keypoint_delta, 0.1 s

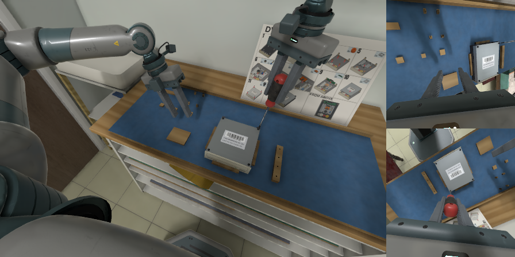R 231 306 381, -1 100 -1, -50 0 87, 31. L -43 430 430, 37 92 -16, 84 -40 -38, 50. Camera 509, 0 77 64, 100 0 0

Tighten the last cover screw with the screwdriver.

R499500503513500526485500469 L500500500
